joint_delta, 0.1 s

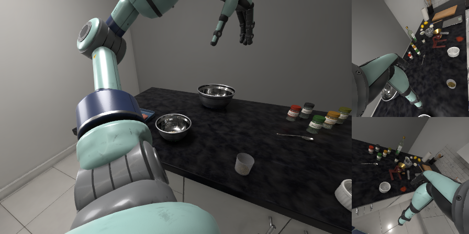R joints 137 16 -84 90 -82 98 -105, 454 10 395, 0 0 -100, 100 0 0, 96, tips 15 -12 123, 21 106 124, 4 106 125, -13 107 122. L joints 15 115 29 97 113 -91 18, 382 447 406, 0 0 -100, -100 0 0, 96, tips 15 12 123, 21 -106 124, 4 -106 125, -13 -107 122. Torso joints 360. Camera 79 85 419, 29 81 -50, 94 -35 -1

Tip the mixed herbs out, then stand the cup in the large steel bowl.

R498500500505498499504500 L502494499504496499501500 T524
